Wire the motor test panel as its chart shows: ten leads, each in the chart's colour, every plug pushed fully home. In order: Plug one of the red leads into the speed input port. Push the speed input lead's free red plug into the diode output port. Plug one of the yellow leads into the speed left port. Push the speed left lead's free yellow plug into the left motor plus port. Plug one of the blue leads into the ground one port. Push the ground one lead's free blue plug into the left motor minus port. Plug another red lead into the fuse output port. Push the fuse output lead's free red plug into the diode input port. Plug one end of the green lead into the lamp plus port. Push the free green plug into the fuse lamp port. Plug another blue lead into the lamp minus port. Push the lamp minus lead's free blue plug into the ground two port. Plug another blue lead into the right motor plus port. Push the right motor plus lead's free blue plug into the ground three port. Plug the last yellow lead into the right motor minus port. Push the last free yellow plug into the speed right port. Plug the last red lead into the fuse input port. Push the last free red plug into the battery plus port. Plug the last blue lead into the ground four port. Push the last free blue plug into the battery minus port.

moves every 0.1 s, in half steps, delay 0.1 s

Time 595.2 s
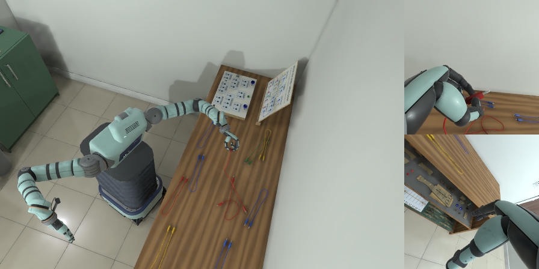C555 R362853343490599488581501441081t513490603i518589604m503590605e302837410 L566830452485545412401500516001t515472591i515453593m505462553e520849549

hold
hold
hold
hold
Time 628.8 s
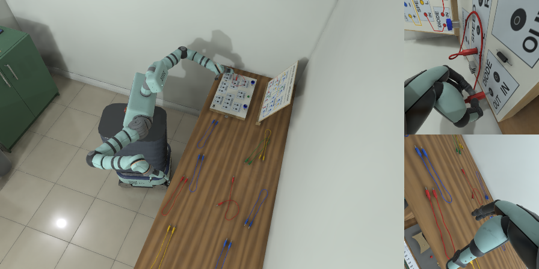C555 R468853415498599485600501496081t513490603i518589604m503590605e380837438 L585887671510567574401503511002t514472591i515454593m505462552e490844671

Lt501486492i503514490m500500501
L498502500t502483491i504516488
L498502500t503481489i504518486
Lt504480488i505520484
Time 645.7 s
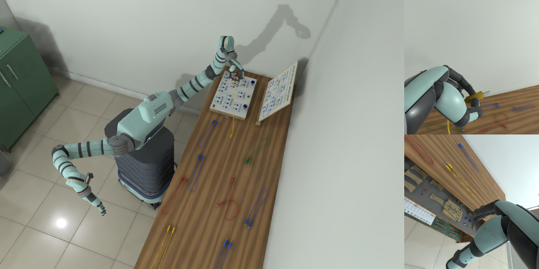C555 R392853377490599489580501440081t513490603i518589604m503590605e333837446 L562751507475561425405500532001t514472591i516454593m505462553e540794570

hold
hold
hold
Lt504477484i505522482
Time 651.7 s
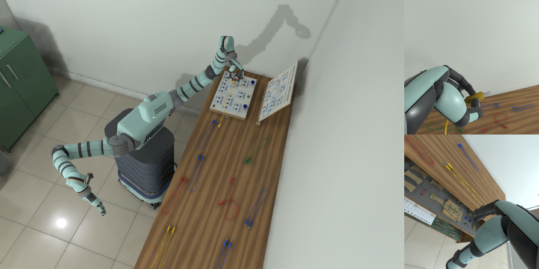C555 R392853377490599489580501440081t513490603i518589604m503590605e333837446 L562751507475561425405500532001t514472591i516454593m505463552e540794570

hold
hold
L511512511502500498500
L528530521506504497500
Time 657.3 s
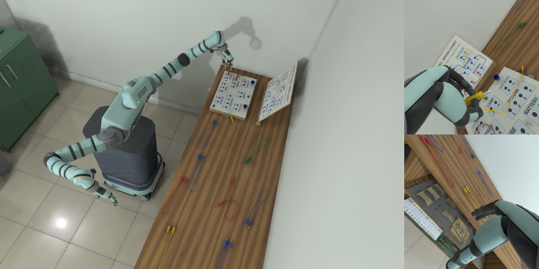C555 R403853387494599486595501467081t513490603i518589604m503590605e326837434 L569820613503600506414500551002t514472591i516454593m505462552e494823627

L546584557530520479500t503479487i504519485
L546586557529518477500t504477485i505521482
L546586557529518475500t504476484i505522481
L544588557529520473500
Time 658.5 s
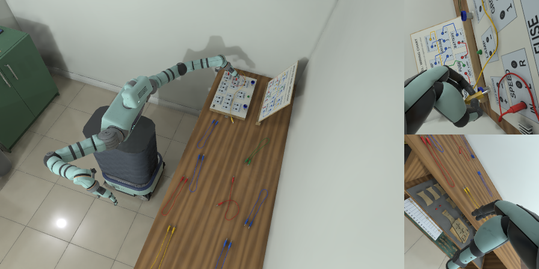C555 R403853387494599486595501467081t513490603i518589604m503590605e326837434 L597872646559568543442500581001t513472591i516455593m505462552e488854637

Lt502487493i502512492
L498496500
hold
hold
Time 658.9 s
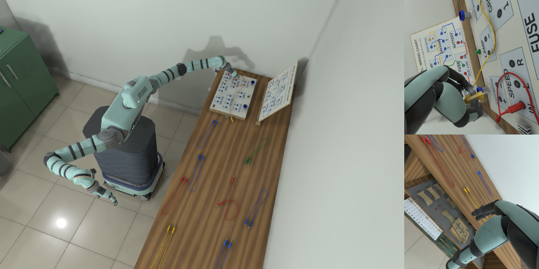C555 R403853387494599486595501467081t513490603i518589604m503590605e326837434 L597873646560567543442500581001t513472591i516454593m505462552e488855637

hold
L496514504496500496500
L493532509493500493500
L495542510494500495500
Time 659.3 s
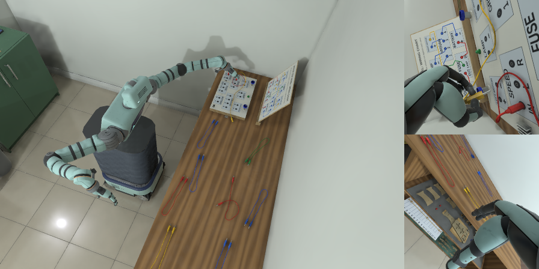C555 R403853387494599486595501467081t513490603i518589604m503590605e326837434 L597874646561567542442502581001t513472591i516454593m505462551e487856638

L497544506498500498500
L498538500
L500526498
L504514500
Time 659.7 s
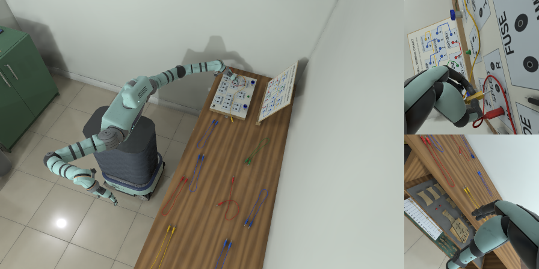C555 R403853387494599486595501467081t513490603i518589604m503590605e326837434 L597884647562567540442505581001t513472591i516454593m505462551e486861638

L508508499
L506504499
L504504498
L496502496
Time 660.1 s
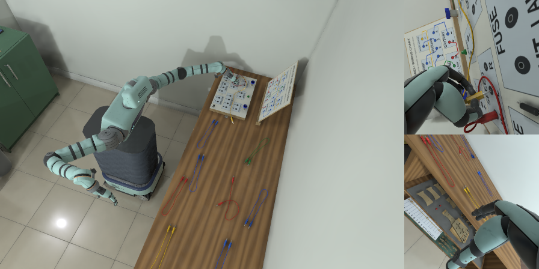C555 R403853387494599486595501467081t513490603i518589604m503590605e326837434 L598887647562567540442505581001t513472591i516454593m505462551e488863636

L489500495
L487502494t504486492i502513491m500500501
L489504495t505483490i503515489e489498511
L492502497t505481488i503517487
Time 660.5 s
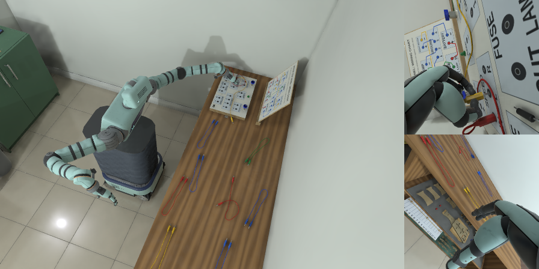C555 R403853387494599486595501467081t513490603i518589604m503590605e326837434 L597888646562567541442505581002t513472591i516454593m505462552e486864637

Lt505479487i505519486
Lt505477485i505521484
L498500500t505476483i505522481
Li506522481
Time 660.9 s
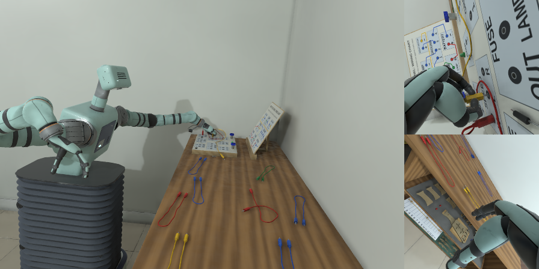C514 R406590465498599485600501492081t513490603i518589604m503590605e320574492 L528625764550567555423505564001t513472591i515454593m505462552e423599729

hold
hold
hold
L498500499
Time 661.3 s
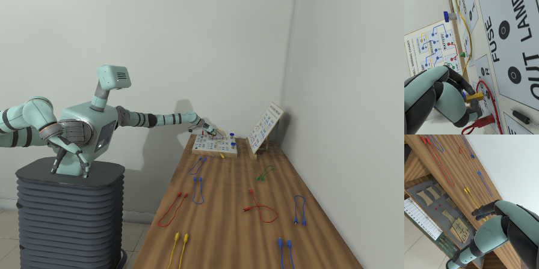C514 R406590465498599485600501492081t513490603i518589604m503590605e320574492 L528625764550567555423505564001t513472591i515454593m505462552e423599729

hold
L498502499
L497506501
L499512504
L498516506
L497516503
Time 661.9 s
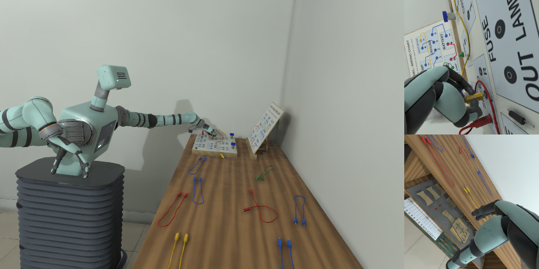C514 R406590465498599485600501492081t513490603i518589604m503590605e320573492 L528626765550567555423505564001t513472591i515454593m505462552e423600729

L497520503
L498522506
L499524508
L497518507
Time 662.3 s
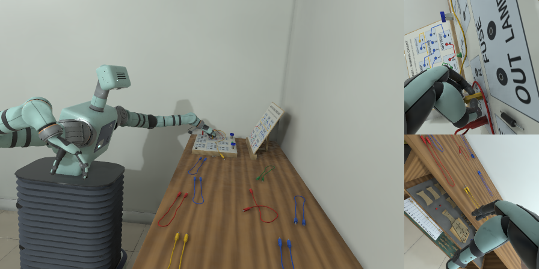C514 R406590465498599486600501492081t513490603i518589604m503590605e320573491 L528628765551566555423506564001t512471591i515453593m505462552e423601728

L500520506
L500518504
L500512504
L499510504
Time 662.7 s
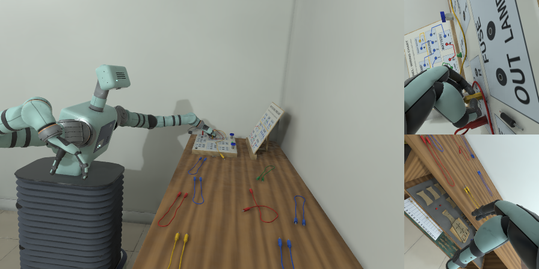C514 R406590464498599486600501492081t513490603i518589604m503590605e320573491 L528628765551566555423506564001t512471591i515453593m505462552e424601728

L499508504
hold
hold
L499506504t503485492i503516490
L497502503t501497499i501503499
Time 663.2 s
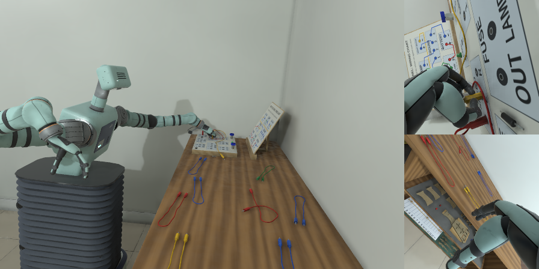C514 R406590465498599486600501492081t513490603i518589604m503590605e320573491 L528628765550567555423505564001t512471591i515453593m505462552e423601728

Lt500501500i500499500
Lt500502500
Lt500502500i499498500
L496496500t500503500i499498500
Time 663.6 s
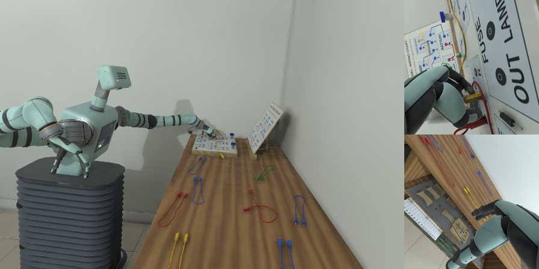C514 R406590465498599485600501492081t513490603i518589604m503590605e320574492 L528628765550567555423505564004t512473591i515451593m505462552e423601729

L490478492t500507500i499491499m500501503
L484456479t501507500i499488498m500501505
L478434457497496503500t501504500i499492498
L477416438491490507500i500498499m500500505
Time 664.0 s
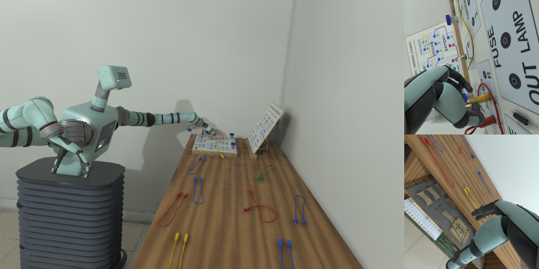C514 R406590465498599485600501492081t513490603i518589604m503590605e320574492 L526622762550567555423505563014t513479591i514442592m505463556e419598731

L484414417479482516500t501499500m500500505
L493422405471474521500
L503438403465468523500m500501503
L510452401462468522500
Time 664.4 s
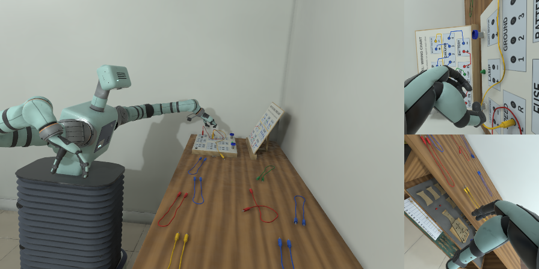C514 R406590465498599485600501492081t513490603i518589604m503590605e320573492 L523605743532581549413504549014t514479591i514442592m505463561e417585734

L515464403461468519500
L518478408459466517500
L521492412456466513500
L522504414457466511500
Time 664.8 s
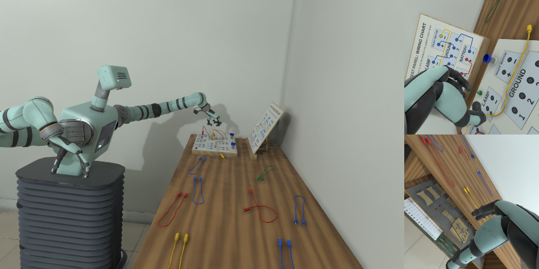C514 R406590465498599485600501492081t513490603i518589604m503590605e320573492 L526600721509596527403502524013t514479591i514442592m505464562e430582727

L523518417457468507500
L524530419456468504500
L523548423455466500500
L520564431458466497500
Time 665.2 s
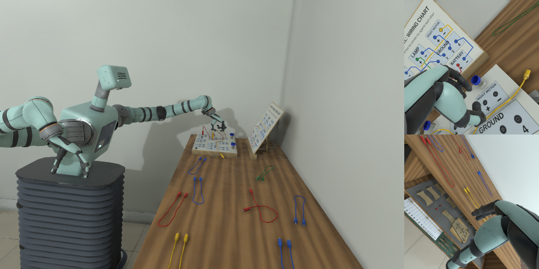C514 R406590465498599485600501492081t513490603i518589604m503590605e320574492 L532606701501600494400501497013t514479591i514442592m505464562e440585720

L517574444463472497500
L511574459472480496500
L505560476484490496500
L501540487494496498500
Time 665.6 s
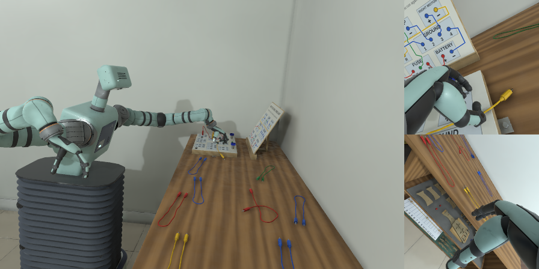C514 R406590465498599485600501492081t513490603i518589604m503590605e320574492 L536622689506596471402500478013t514479591i514442592m505464562e440595717

L500518496
hold
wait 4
L497498501
hold
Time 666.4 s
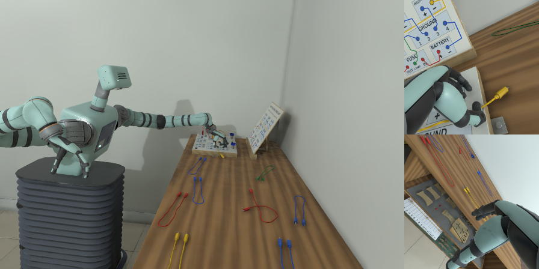C514 R406590465498599485600501492081t513490603i518589604m503590605e320574492 L536626688507595470403500477013t514479591i514442592m505464562e440598717

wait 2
L507504471500502500500
L513510443500504500500
L512516445
L506520462
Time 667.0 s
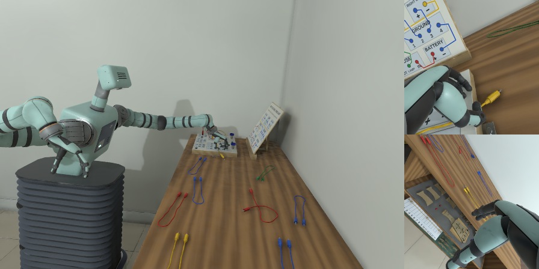C514 R406590465498599485600501492081t513490603i518589604m503590605e320574492 L538628682506595470402500479013t514479591i514442592m505464562e443599714

L501524481
L498524495
L497522501
L499518504
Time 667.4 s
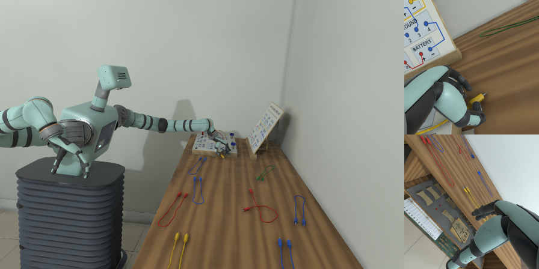C514 R406590465498599485600501492081t513490603i518589604m503590605e320574492 L539633676506595470402500479013t514479591i514442592m505464562e444602711

hold
L497500501
hold
hold
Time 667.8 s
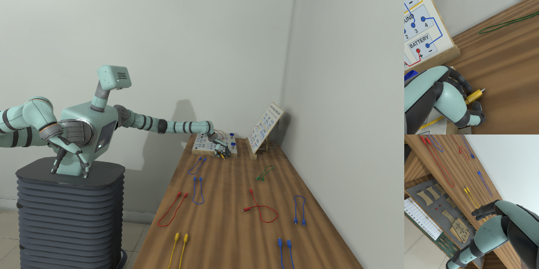C514 R406590465498599485600501492081t513490603i518589604m503590605e320574492 L539636677506595470402500479013t514479591i514442592m505464562e444603711

hold
hold
hold
Lt501496500i501504500
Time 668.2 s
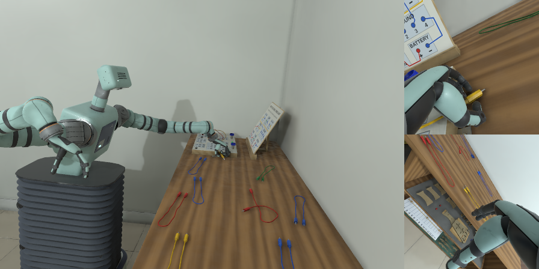C514 R406590465498599485600501492081t513490603i518589604m503590605e320574492 L539636677506595470402500479013t514479591i514442592m505464562e444603711

Li501505500
Li500505500
Lt500498500i500505500
Lt500498500i500505500
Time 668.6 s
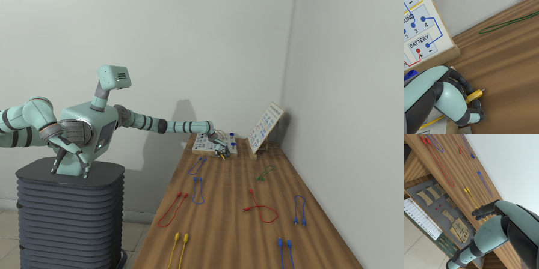C514 R406590465498599485600501492081t513490603i518589604m503590605e320574492 L539636677506595470402500479008t515475591i515446592m505464562e444603711

Lt500498500i501505500
Lt500498500i501505500
Lt500500499i500502499
Lt501491495i502510494m500500498
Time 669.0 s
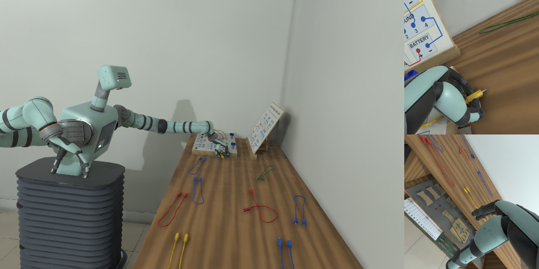C514 R406590465498599485600501492081t513490603i518589604m503590605e320574492 L539636677506595470402500479003t515474591i515451592m505464562e444603711

Lt502482489i503516488m500500497
Lt503479487i504518486
Lm500500497
Lt504478487i504520485m500500497
